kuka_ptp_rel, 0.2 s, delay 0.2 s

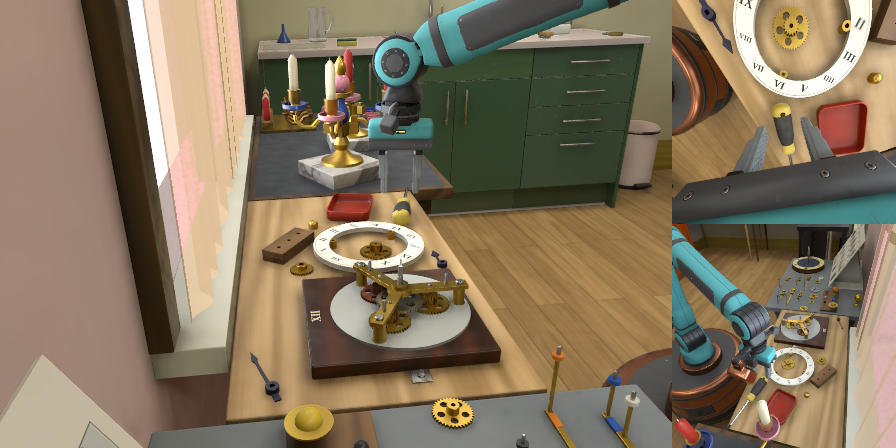R joints 6 6 106 0 68 75, 689 -66 77, 0 0 -100, 99 15 0, 46. Camera 548 897 417, 24 -89 -39, -97 -25 -3

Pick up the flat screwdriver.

; hold
